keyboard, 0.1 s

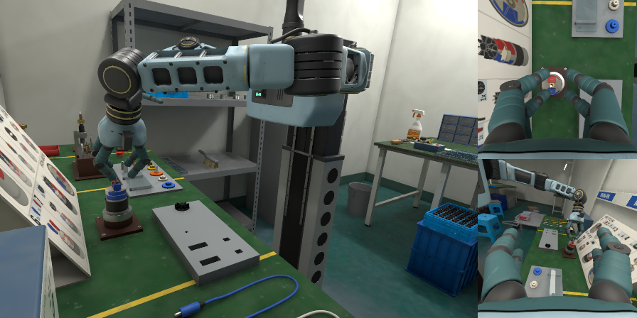R -308 35 879, 53 7 -84, -82 -20 -53, 112, tips 19 -66 131, 19 66 131, -19 66 131, -19 -66 131. L -243 187 556, -25 89 39, 84 0 55, 22, tips 18 19 131, 19 -19 131, -19 -19 131, -19 19 131. Base. Camera 323, 2 26 96, 100 -6 0

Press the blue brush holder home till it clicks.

-
